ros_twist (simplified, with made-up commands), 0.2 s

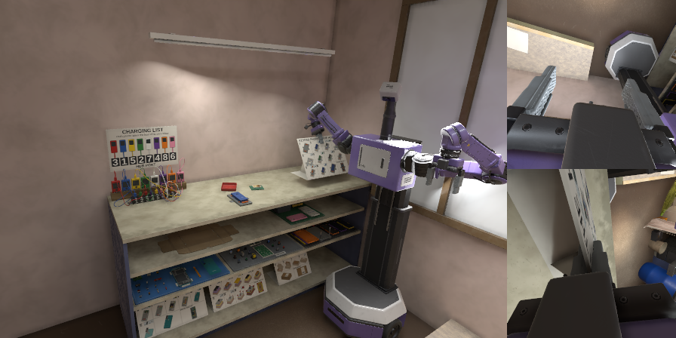R -21 -572 284, 0 51 -86, 0 86 51, 7. L 308 462 350, 0 0 -100, 0 -100 0, 94. Base. Camera 1553 1032 753, -50 -81 -30, -85 52 4

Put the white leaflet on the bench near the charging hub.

right_twist: {linear: {x: 0.144, y: 0.014, z: 0.031}, angular: {x: 0.00, y: 0.00, z: 0.00}}
right_gripper: {position: 0.000}
left_twist: {linear: {x: 0.000, y: 0.000, z: 0.000}, angular: {x: 0.00, y: 0.00, z: 0.00}}
left_gripper: {position: 0.094}
cmd_vel: {linear: {x: 0.000, y: 0.000}, angular: {z: 0.00}}
